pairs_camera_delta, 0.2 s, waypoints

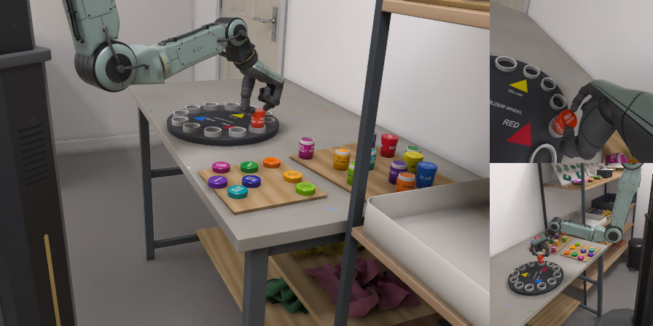R 43 -140 1372, -4 92 39, 81 -20 55, 21, tips 22 29 129, 27 83 132, 8 54 76, -13 52 67. Base. Camera 1273, 3 -92 -39

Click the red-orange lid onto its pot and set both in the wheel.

position x=+0 y=+8 z=+2 rotation rx=+0.1 ry=+0.1 rz=-0.1 grip=-15 thumb thumb_x=+4 thumb_y=+24 thumb_z=-11 index index_x=+1 index_y=-24 index_z=-12 middle middle_x=+0 middle_y=+0 middle_z=+1 ring ring_x=+0 ring_y=+0 ring_z=+0 | base forward=+0 left=+0 turn_left=+0.0
